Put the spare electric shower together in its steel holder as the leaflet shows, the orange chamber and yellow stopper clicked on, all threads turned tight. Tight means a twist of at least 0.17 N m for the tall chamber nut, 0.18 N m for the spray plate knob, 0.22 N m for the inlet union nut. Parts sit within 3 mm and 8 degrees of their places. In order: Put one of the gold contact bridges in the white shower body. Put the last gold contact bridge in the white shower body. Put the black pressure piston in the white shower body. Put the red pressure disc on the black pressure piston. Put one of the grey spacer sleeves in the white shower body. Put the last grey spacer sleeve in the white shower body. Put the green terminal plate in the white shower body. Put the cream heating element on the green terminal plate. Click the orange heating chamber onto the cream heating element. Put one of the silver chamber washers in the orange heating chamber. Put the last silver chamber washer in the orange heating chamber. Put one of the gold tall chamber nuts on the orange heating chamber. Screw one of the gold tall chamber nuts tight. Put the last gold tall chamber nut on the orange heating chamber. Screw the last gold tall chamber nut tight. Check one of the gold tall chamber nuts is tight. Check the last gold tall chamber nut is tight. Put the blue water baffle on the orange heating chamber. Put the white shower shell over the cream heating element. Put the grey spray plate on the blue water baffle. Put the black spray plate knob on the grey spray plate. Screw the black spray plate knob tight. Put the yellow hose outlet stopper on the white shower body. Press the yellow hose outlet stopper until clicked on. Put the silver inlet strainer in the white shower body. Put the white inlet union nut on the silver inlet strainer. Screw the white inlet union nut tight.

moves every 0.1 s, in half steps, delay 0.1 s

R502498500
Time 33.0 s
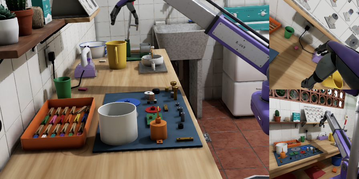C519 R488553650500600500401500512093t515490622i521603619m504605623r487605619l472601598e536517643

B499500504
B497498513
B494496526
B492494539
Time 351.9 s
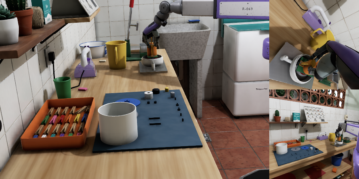C519 R522594712508596528400508502021t514529622i524565623m506564622r492528567l483531558e566543686

R506498501498394500500
R506498501498394500500
R506498501498394502500t500502500
R504498502498406502500t501499501m500499501r499503511l499501513
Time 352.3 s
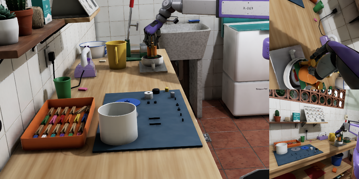C519 R522594712488596527423508437021t514529621i524565623m506565622r492528567l483531558e566543702

R504498502498424500500m500497501
hold
R502500500498504500500t500499500
R500500498498548500500t500507498i499497499m500498498r500500499l501500501
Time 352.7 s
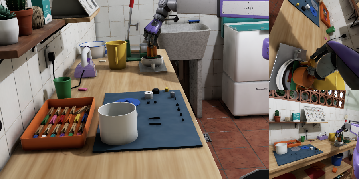C519 R522594712480596521445507417021t515528622i524565623m506563623r491531578l482532570e562543709

R498500498500580500500t501512497i499494499m500495498r500499496l501500497
R496498496500598498500t502516495i499492498m499493497l502499496
R496498498500604500500t502516495i499491498m499492497r500499496
R496498498502604500500i499490498m499491497r500499496l502500496
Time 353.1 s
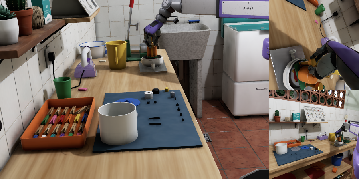C519 R522594712494596527412508454017t515531621i524564623m506562622r491531575l483531567e567543700

R496498500502604500500t503516494m500492497r500499496l501499496
R496498500502604500500m500493497r500499496l501499496
R496498500502604500500r500499496l501499496
R496498500504594500500t501508498i499495499m500497499r500500499l500500499
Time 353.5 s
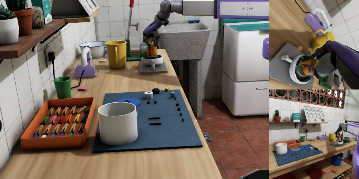C519 R522594712515596523405508531016t515531621i525564623m506561622r492529570l484530561e563543682

R496498502504576500500t499500500i499500500m499500500r500501502l500501502
Rt500499500i500501500m500501500
R500498500502494500500m500501500
R502498496500452498500t501501499i500501500m500502500
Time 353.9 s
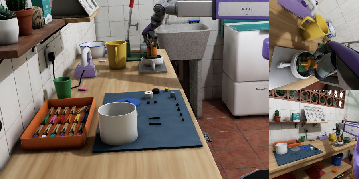C519 R522594712521596518418507557020t514528622i525565623m506562622r492530572l483531563e557543677

R505498494500420498500t501501499i500502500
R504498496500404500500m500501500
R504498498500396502500
R506498501500396502500
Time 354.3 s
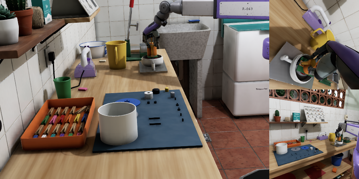C519 R522594712508596528400508502022t515529621i525567623m506564623r492530573l483531563e566543686

R506498501498394502500
R506498501498394502500
R504498500498396500500
R504498500498406500500
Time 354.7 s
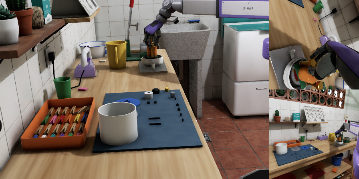C519 R522594712488596527423508437022t515529621i525567623m506564623r492530573l483531563e566543702

R502498502498424500500
R502498502498450500500
R502500500498476500500
Rl500500501
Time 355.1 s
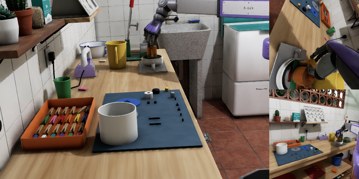C519 R522594712479596520452507413021t515529621i525567623m506564623r492530573l483531563e561543711

hold
hold
R500496498t500502501i499496500m501497500r500501505l499502508
R500496496500502500500t500503501i499495500m501496501
R500496496500518500500i499494499m500501500
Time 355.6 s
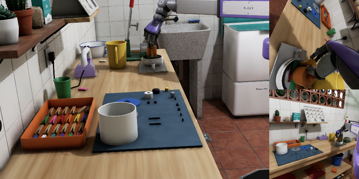C519 R522594712479596519452507413020t515529622i524565623m506563623r492531577l482532569e561543711

R500498496500540500500t501504499i499497500m500499499l500500502
R500498496500568500500t502511496i499495499m500495497r500499497l501499498
R498498496500590500500t502514495i499494498m500493497r500499496l501499496
R496498496500602500500t502514495i499492498r500499496l502499496
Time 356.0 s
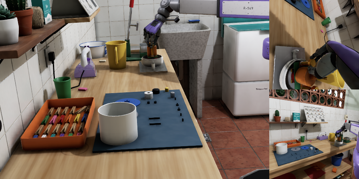C519 R522594712489596525421507439018t514531622i524564623m506563622r492531576l482531568e566543702

R496498498502604500500t503515494i499491498m499493497r500499496l502499496
R496498498502604500500t503517494m499492497r500499496l502500496
R496498498502604500500i498490498r500499496l501499496
R494498499502604500500t503516494r500499496l501499496
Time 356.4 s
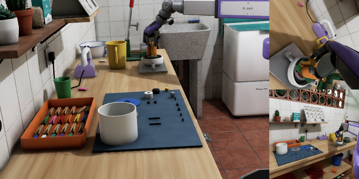C519 R522594712508596526400508505016t514532621i524564623m506562622r492529572l484531563e566543686

R496498500504602500500t503512496i498493498m500495498l501500498
R496496502504586500500t501504499i500498500m500498500r500500501l500501501
R498496500504560500500t499500500i501501500m500501500
R498498500502516498500t500499500m500501500r500501502l500500502
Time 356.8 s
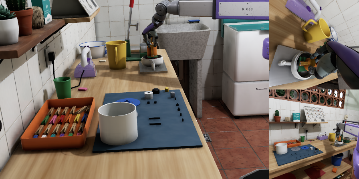C519 R522594712520596519417507555018t514530622i524564623m506562622r492529571l484531561e559543678

R500498498500474498500i500501500m500501500
R502500496500434498500i500501500m500501500l500500501
R504498496500410500500m500501500
R506498499500398502500i500501500
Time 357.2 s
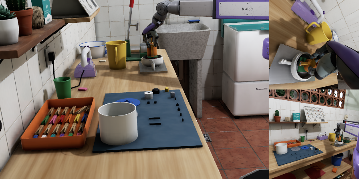C519 R522594712515596525404508527021t514529622i525566623m506564623r492530573l484531563e563543681

R506498499500398502500t500501499
R506498499498396502500
R506498501498396500500
R506498503498394500500
